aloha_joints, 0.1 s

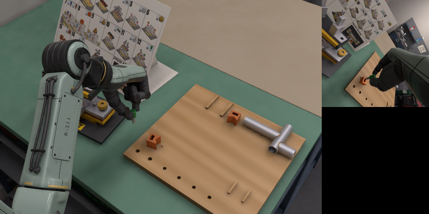R joints -13 5 116 -26 -89 11, 568 25 156, -4 -26 -96, 99 -17 1, 2, tips 20 42 148, 21 72 150, 9 54 76, -13 52 68. Torso joints 807. Base. Camera 15 -265 819, 64 25 -73, 36 -93 -1
[-0.231, 0.079, 2.030, -0.448, -1.555, 0.193, 0.01, 0.020, 0.042, 0.148, 0.021, 0.072, 0.150, 0.009, 0.054, 0.076, -0.013, 0.052, 0.068, 0.807, 0.000, 0.000, 0.000]

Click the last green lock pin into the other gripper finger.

[-0.326, 0.168, 1.980, -0.493, -1.626, 0.248, 0.00, 0.020, 0.048, 0.146, 0.022, 0.066, 0.148, 0.009, 0.054, 0.076, -0.013, 0.052, 0.068, 0.807, 0.000, 0.000, 0.000]
